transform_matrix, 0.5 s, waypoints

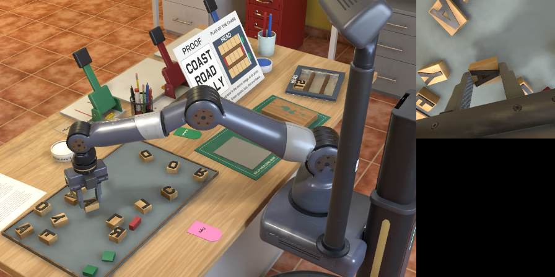R 596 389 63, 1 0 -100, -46 -89 -1, 41. Base. Camera -411 1286 1189, 45 -68 -57, -83 -55 0
matrix: 0.889 -0.457 0.008 0.596 -0.457 -0.889 0.002 0.389 0.007 -0.005 -1.000 0.063; gripper: 0.041
base: 0.000 0.000 0.000

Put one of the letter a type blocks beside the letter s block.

matrix: 1.000 -0.001 0.003 0.562 -0.001 -1.000 -0.005 0.217 0.003 0.005 -1.000 0.114; gripper: 0.035
